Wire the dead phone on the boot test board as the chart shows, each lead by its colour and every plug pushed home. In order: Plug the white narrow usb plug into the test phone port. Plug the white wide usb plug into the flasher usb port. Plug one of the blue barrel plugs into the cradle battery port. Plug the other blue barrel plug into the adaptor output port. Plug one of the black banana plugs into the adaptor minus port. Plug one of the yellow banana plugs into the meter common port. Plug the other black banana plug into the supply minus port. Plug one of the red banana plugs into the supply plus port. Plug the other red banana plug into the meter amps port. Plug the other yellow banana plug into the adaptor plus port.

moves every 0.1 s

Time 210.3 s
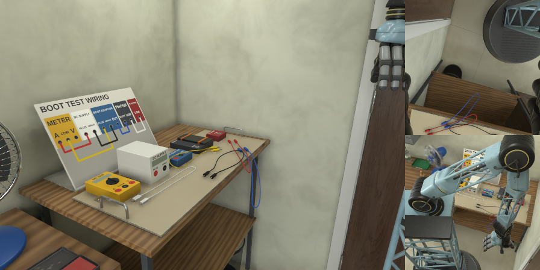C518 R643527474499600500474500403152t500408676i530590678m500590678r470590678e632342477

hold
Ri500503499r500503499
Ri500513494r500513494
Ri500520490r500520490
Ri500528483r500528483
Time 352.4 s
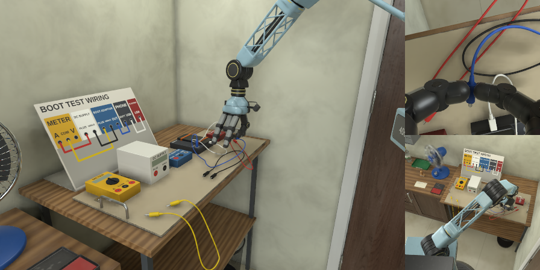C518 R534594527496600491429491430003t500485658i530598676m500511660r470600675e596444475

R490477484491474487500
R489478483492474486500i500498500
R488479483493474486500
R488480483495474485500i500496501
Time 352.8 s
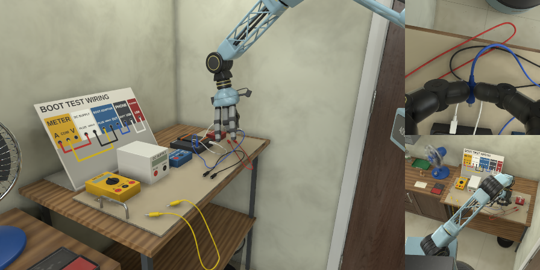C518 R530583519523596483465492407003t500485658i530596675m500511661r470600675e586446472

R487483484496474485500
R483490487498474484500
R481497490499474484500
R479501491501474484500
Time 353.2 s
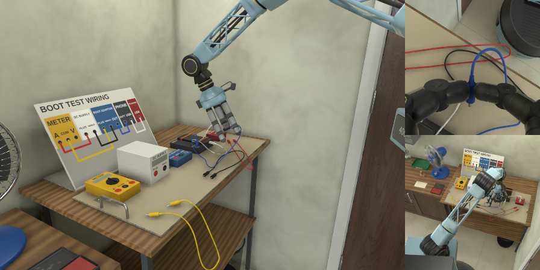C518 R524580514548588495502493400003t500485658i530594676m500511661r470600675e571450466

R479502492503474484500
R479504491504474485500
R479505491505473486500
R480505491507473486500
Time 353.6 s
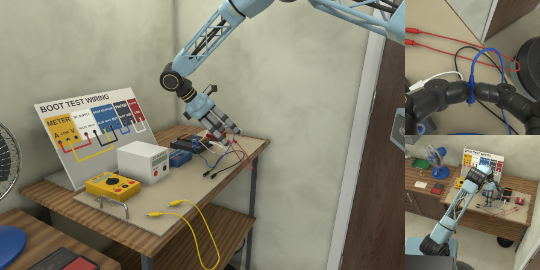C518 R516581511562575522539494408003t500485658i530594676m500511661r470600675e554455456

R480504491509474487500
R480504491510474488500e471504470
R480504491510473488500e474503470
R481505491511473489500e475502468
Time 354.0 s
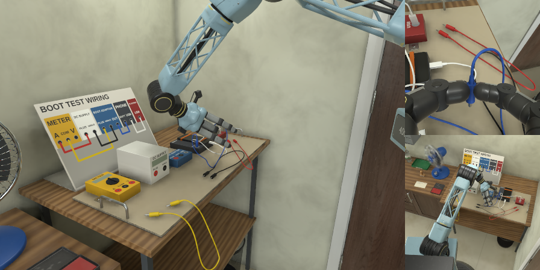C518 R507583508559559555571495429003t500485658i530594676m500511661r470600675e542457444

R481505491513474491500e476501466
R482505491513474493500e478501467
R482505491513473494500e480502468
R483505491514473495500e480505469
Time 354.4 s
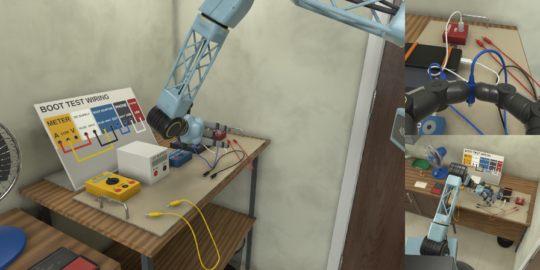C518 R499585506537540584592497461003t500485658i530594676m500511661r470600675e533458430

R483506491515474496500e480509470
R483506492515474498500e481512472
R485506493514475499500e483515476
R486505494513477500500e485517481
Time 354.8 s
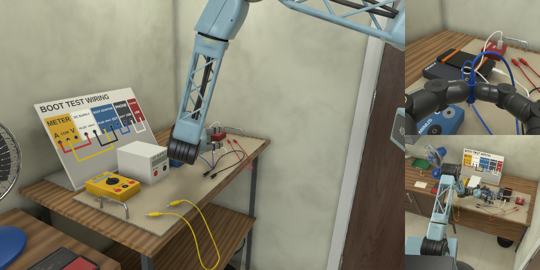C518 R492586503504520598600499496003t500485658i530594676m500511661r470600675e525462419

R487506496512479500500e487520486
R488508501510482501500
R489510506508485502500
R490510510506489502500
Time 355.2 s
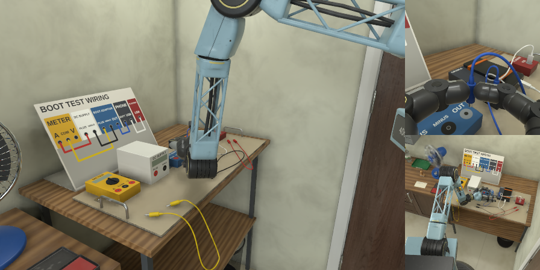C518 R486590505480506598598499520003t500485658i530594676m500511660r470600675e520471415

R493510512504493501500
R497506508502496500500
R499502503
hold
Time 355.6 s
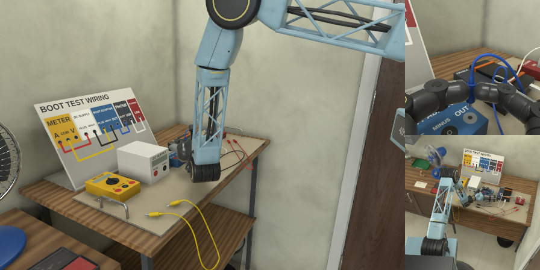C518 R484592507475503597597499525003t500485658i530594676m500511660r470600675e519477416

hold
R500501500
R500502500
R501504500500500501500
R501505500
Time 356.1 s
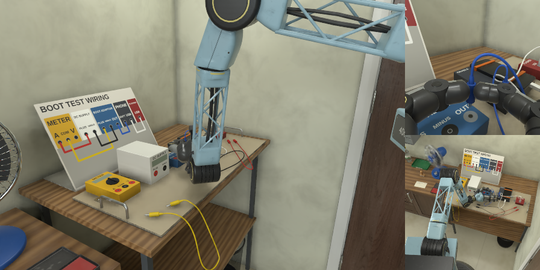C518 R485593507475503597597500525003t500485658i530594676m500511660r470600675e519478416

R501505500
R501504500
R501504500499500501500
R500504500
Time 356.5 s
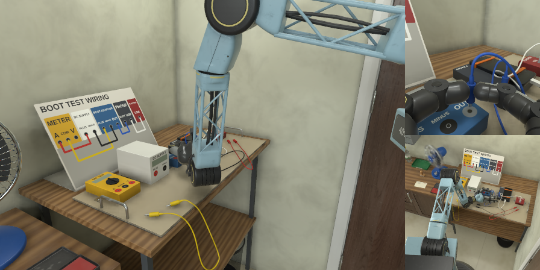C518 R485595507475504597597501525003t500485658i530594676m500511660r470600675e519479416

R500504500
R500504499
R500504499
R500503500
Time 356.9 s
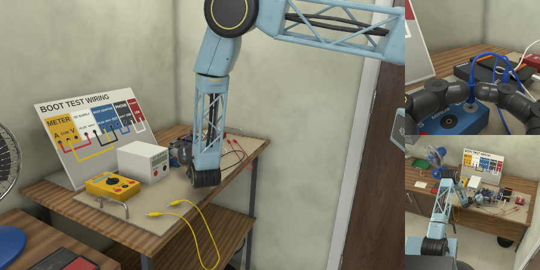C518 R485596507475504597597501525003t500485658i530594676m500511661r470600675e518481416

R500503500
R500502500
Re501501503
hold
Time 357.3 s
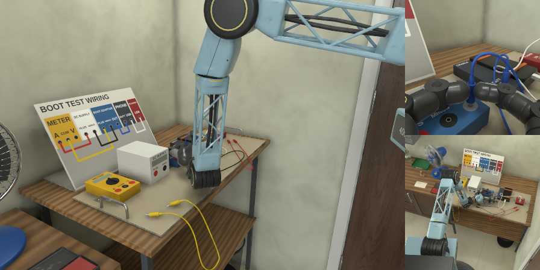C518 R485597507475504597597501525003t500485658i530594676m500511661r470600675e518481417

hold
hold
R500503499
R500504499
